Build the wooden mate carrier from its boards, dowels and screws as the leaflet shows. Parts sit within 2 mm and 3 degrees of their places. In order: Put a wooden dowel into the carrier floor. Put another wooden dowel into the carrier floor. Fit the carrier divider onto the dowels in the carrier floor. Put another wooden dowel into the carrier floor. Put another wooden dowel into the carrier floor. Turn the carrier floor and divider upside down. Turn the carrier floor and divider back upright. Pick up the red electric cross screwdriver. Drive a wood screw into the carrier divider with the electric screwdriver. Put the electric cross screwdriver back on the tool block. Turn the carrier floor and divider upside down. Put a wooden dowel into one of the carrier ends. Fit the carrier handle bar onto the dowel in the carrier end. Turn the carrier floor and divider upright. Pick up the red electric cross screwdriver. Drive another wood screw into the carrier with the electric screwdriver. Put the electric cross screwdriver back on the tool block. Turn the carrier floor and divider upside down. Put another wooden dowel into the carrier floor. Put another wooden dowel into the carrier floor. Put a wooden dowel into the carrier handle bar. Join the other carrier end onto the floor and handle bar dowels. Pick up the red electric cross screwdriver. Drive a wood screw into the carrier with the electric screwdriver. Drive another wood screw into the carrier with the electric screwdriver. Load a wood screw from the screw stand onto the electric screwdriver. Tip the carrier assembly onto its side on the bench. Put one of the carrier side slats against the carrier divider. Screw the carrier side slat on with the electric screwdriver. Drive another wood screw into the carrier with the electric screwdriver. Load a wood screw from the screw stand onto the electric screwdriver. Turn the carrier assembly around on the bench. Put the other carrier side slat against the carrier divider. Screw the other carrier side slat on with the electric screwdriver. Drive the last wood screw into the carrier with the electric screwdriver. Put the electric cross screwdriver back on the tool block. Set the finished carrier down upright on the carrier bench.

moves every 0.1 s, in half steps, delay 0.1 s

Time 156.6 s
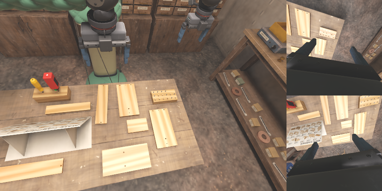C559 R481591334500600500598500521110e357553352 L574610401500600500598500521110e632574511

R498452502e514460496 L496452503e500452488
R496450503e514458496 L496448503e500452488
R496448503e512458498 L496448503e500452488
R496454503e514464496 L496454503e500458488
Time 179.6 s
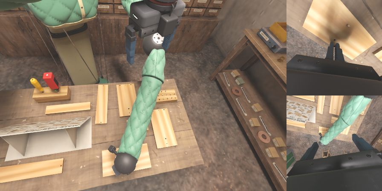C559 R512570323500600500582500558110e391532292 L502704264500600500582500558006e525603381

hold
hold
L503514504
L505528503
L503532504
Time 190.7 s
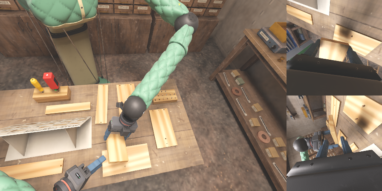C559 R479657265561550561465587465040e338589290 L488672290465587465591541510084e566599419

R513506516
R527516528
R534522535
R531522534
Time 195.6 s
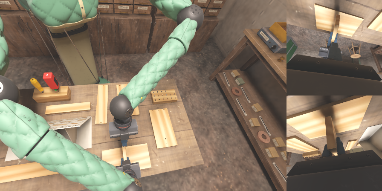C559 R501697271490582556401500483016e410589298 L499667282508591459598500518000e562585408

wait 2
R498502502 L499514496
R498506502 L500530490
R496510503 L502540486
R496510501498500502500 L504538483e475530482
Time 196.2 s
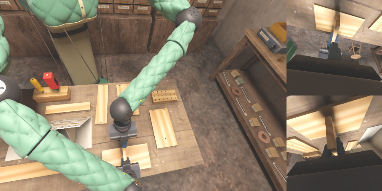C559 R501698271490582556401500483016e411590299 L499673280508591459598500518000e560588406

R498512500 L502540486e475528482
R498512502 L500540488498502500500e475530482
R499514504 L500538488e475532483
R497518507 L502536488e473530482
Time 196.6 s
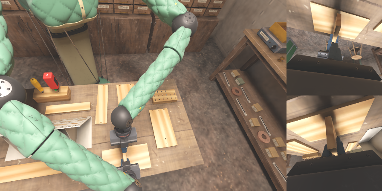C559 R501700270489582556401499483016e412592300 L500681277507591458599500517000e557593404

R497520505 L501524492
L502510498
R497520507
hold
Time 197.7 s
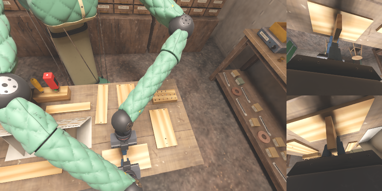C559 R501701270489582556402498483016e415593302 L500685275507591458599500517000e555595403

hold
R497508507
R497498507
R497488507
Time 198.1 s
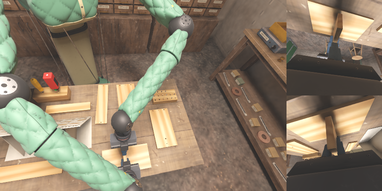C559 R501701270489582556401498483016e414593301 L500685275507591458599500517000e555595403

R497478507
R497482505
R497492505
hold
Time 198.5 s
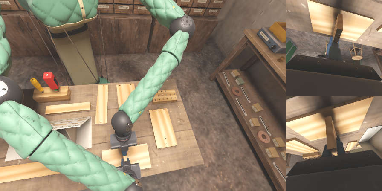C559 R501699270489582556402499483016e411590299 L500685275507591458599500517000e556594403

R499498504
hold
hold
hold
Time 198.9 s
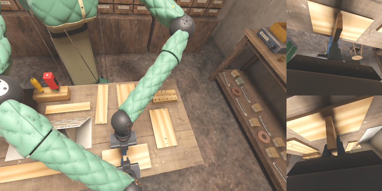C559 R501699270489582556401499483016e411591300 L500685275507591458599500517000e555594403

hold
hold
L501496504
hold
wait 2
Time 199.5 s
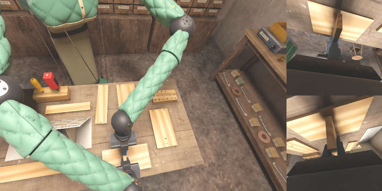C559 R501699270489582556401499483016e411591300 L500685275507591458599500517000e556594403

R498498502500498498500 L499498504
R498500502 L501498506500498500500
R498504502 L501498506
R499510504
R499516504
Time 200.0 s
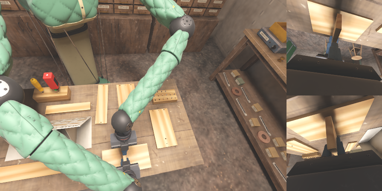C559 R501700270490582556402500482016e412592300 L500685276508591459598500518000e556594403

R499518506498500500500
R499516506
hold
hold
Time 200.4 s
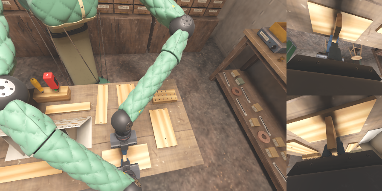C559 R501702270490582556402500482016e413594301 L500685276508591458598500518000e555595403

hold
R499510504 L500506500
L500516500
R499514504 L500522498
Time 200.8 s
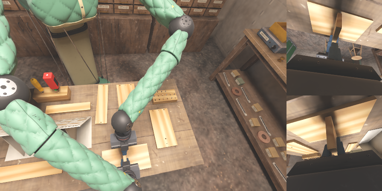C559 R501702270489582556402500482016e414594302 L500687275508591459598500518000e555596403

R497516505 L502522498
R497520505 L502520500
R497522505 L500518502
R499526504 L500516502
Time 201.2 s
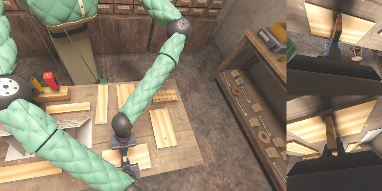C559 R501703270490582556402500482016e414595302 L500691275508591458598500518000e553599403

R499526504 L500518500
R499528504 L500524500
R497528505 L500528500e485516492
R497530507 L500532500e485518492
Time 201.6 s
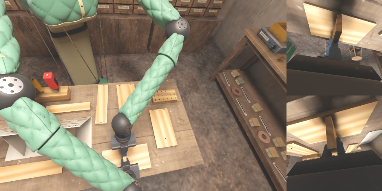C559 R501704270490582556402500482016e416597304 L500692275508590458598500518000e553600402

R497530507 L500538500e485520494
R497530507 L500542500
L500544500
L500544500
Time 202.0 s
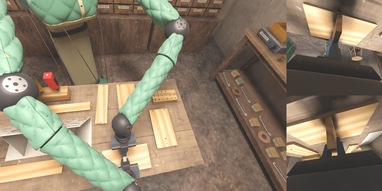C559 R501705270490582556402500482016e417599305 L500693275508590457598500518000e552600402

hold
hold
R499510504 L500520500
R499498504 L500500502
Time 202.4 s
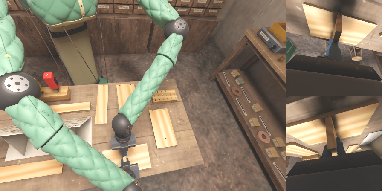C559 R501705270490582556402500482016e417599305 L500694275508590458598500518000e552601402

R499496504 L499486506
L498470514e509484503
R495496509 L499448533e522472515
L506434552502500500520e532466524
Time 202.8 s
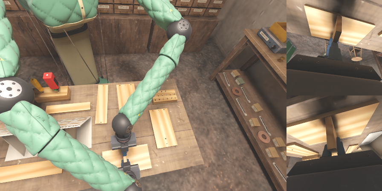C559 R501705269490583556402500482016e414596302 L501689277508591459598500518000e556597404

L524446577506500501500e545472542
L549460596510500502500e556474560
L567482607515500504500e557482572
L573492610515500504500e554484575
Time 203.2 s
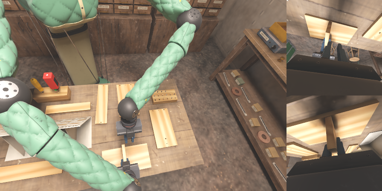C559 R501705270490583555402500482016e413595302 L509681295506593464598500518020e568590418

L575500612517500504500e550488579
R498492502 L580504613516500502500e546490580
R496480503 L579508609516500502500e542490581
R496462503 L579512611517500504500e539494583
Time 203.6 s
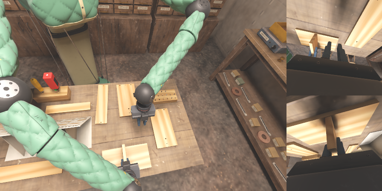C559 R501704270489583555402499482016e413595301 L525681317505596474598500518020e579585436

R504442512502502498500e514484502 L581512611517500504500e535492582
R512428527505504495500e510476499 L579512611516500502500e532494580
R524416551513508490500 L579514607516500502500e526492577
R537408573518512485500 L577518608517500504500e521494574
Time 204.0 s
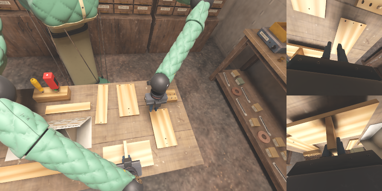C559 R504691276494581559401503485016e407585296 L541684339503599485598500518020e587582456

R544404590521516479500 L579522607517500504500e517498570
R545410594522518474500 L574526602514500502500e512502565
R543414597522520468500 L569536597514500502500e509506557
R541422597519522465500 L559542584512500502500e504512540
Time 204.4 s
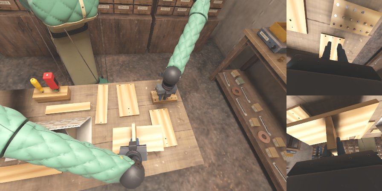C559 R514673295515571569402522499016e394579291 L557690361500600495598500518020e591581474

R537428596516526459500 L541552561510500500500
R532434592514528455500 L523556535506500499500
R525444587507532452500 L506548513
R523452584502534449500 L501534504
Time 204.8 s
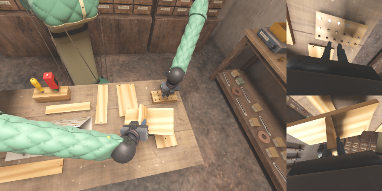C559 R521661314548556567415549520016e376583288 L563701369500600500598500518020e591584478

R516462577494536446500 L496516501
R509472571488538447500
R499484563480542448500 L498496500500500500500
R492496556474544451500
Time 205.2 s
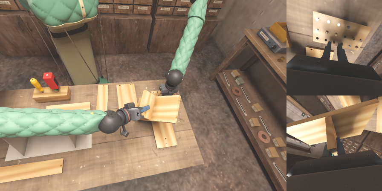C559 R524655329581537545447578534016e359596290 L563703369500600500598500518020e590586477

R482510543469544454500
R475522536465546459500 L498498500
R467540525462548463500
R463552520461546469500
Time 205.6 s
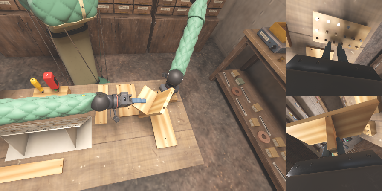C559 R520660335598517509481595524016e350612296 L563703369500600500598500518020e590586477

R455572513462542475500
R454584505465538481500
R460596500474530486500e491598560
R471592496484518490500e501570546
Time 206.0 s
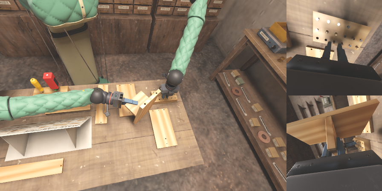C559 R512676336598502480498600503016e345634308 L563703369500600500598500518020e590586477

R483574496491508495500e509546531
R492556501e511530521
R496534503
R498520500
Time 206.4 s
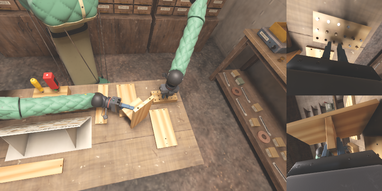C559 R510689336597500477500600500016e346640313 L563704369500600500598500518020e590586477

R496508501
hold
hold
hold
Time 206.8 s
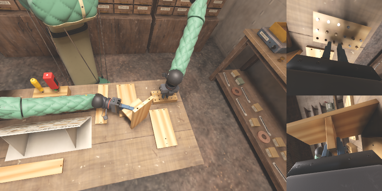C559 R510690336597499477501600499016e346641313 L563704369500600500598500518020e590586477

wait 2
L496498501
hold
L496496499
hold
L498496500
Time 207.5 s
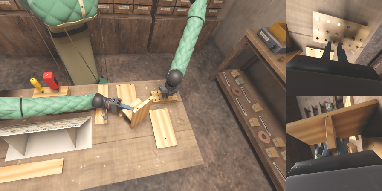C559 R510690336597499477501600499016e346641313 L563704369500600500598500518020e590586476

hold
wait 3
L498506500
L498516500
L496522501
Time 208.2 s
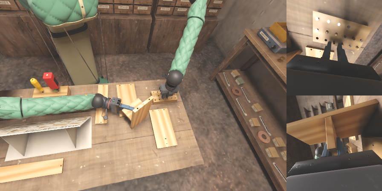C559 R510690336597499477501600499016e346641313 L563705369500600500598500518020e590587476

L496522501e494512477
L496512501e495510479
Le497504482
hold
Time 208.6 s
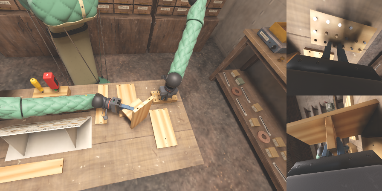C559 R510690336597499477501600499016e346641313 L563709369500600500598500518020e590588475

hold
L498496500502500500480
hold
hold
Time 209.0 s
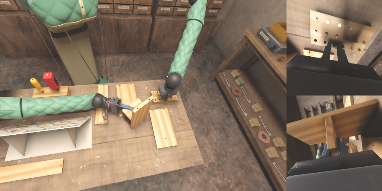C559 R510690336597499477501600499016e346641313 L563709369500600501598500518010e590588474

hold
L498494502
L498482502
L496462501
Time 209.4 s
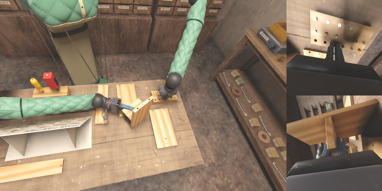C559 R510690336597499477501600499016e346641313 L563708369500600501598500518006e590587475

L493432497
L489408492
L475388480e505460491
L460384465500500500500e502460471
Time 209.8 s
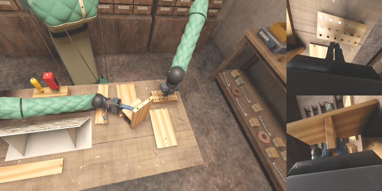C559 R510690336597499477501600499016e346641313 L561691367500600500598500518006e591581477

L446380453e499460454
L442390452e499462450
L439388444
L437392445
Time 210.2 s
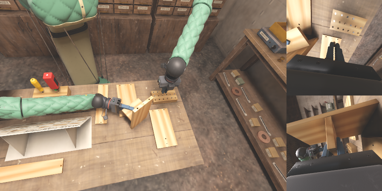C559 R510690336597499477501600499016e346641313 L550668357500600500598500518006e591571470

L437392443
L435394443e487460429
L437406445
L437412447
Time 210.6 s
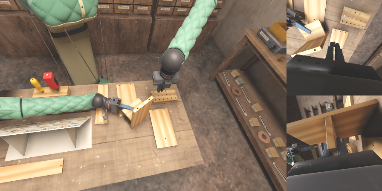C559 R510690336597499477501600499016e346641313 L538647345500600500598500518006e589563457

L444430452
L453452458
L466490473
L477516483e486512462
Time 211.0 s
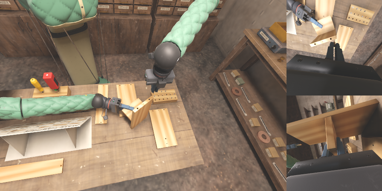C559 R510690336597499477501600499016e346641313 L528638337500600501598500518006e586560447

L489530494e490514473
L496528499
L498516502
hold
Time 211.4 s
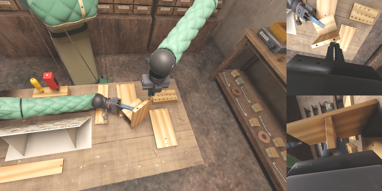C559 R510690336597499477501600499016e346641313 L527643335500600501598500518006e585562444

hold
hold
L498498500
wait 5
L499498504
hold
hold
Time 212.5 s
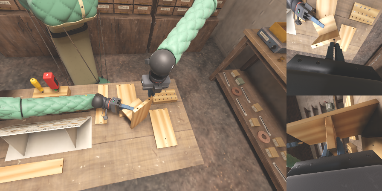C559 R510690336597499477501600499016e346641313 L527644336500600500598500518006e586562445

hold
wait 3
L498512500
L498528498
L496532501
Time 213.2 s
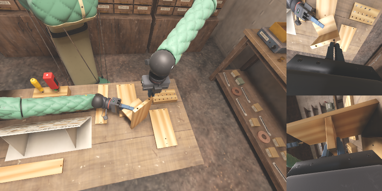C559 R510690336597499477501600499016e346641313 L527647335500600500598500518006e585564444

L496522501
L496516503
L498516502
L498518502
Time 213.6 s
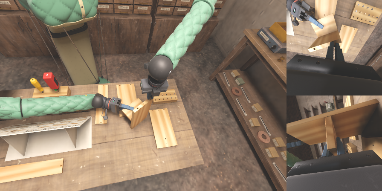C559 R510690336597499477501600499016e346641313 L527650335500600500598500518006e585566444

L498522502
L498520502
L498516500500500500500
hold
hold
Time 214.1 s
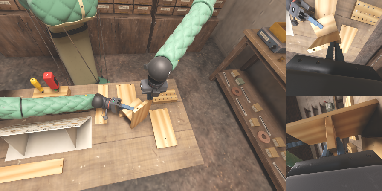C559 R510690336597499477501600499016e346641313 L527652335500600500598500518006e585567444

hold
L498506502
L498498500
L498496500
L496496501500500500510
L496496503500500500508
